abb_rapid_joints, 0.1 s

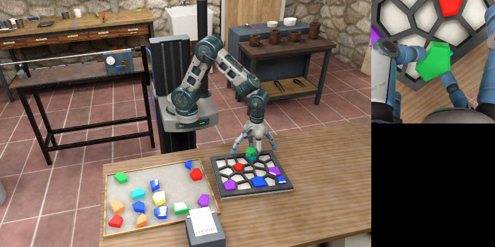R joints -3 -47 19 119 0 43 -126, 443 267 884, 0 -1 -100, -100 8 0, 36, tips 0 -26 156, 98 0 156, 0 28 156, -98 0 155. Torso joints 584. Base. Camera 1409 -202 1729, -82 14 -55, 20 98 -5
MoveAbsJ [-3.0,-47.3,18.8,118.6,0.4,43.0,-125.5], vmax, fine, tool0;
g_MoveTo 35.5;
Set_thumb [0.0,-26.5,155.9];
Set_index [97.5,0.0,155.6];
Set_middle [0.0,28.0,156.3];
Set_ring [-97.8,0.0,155.4];
Set_torso [583.9];
Set_base [0.0,0.0,0.0];

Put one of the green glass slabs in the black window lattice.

MoveAbsJ [-6.5,-47.1,24.3,112.2,-0.4,43.5,-131.1], vmax, fine, tool0;
g_MoveTo 21.0;
Set_thumb [0.0,-8.0,147.1];
Set_index [97.6,0.0,155.5];
Set_middle [0.0,-0.5,141.0];
Set_ring [-97.4,0.0,155.6];
Set_base [0.1,0.0,0.0];
